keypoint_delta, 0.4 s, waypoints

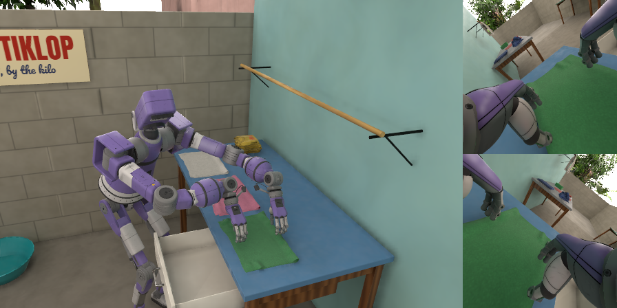R 58 954 1236, -1 100 0, 41 1 -91, 60, tips 15 10 124, 21 84 125, 3 84 125, -13 85 121. L 225 954 1291, 0 100 0, -25 0 97, 59, tips 15 -10 124, 21 -84 125, 4 -84 125, -13 -85 122. Base. Camera 1804, 1 42 91, 100 -3 0

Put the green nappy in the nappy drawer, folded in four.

R500535501501500503505499495t500500500i500500500m500499500r500499500 L499534500502501494500500502t500500500i500501500m500501500r500501500 B500500500
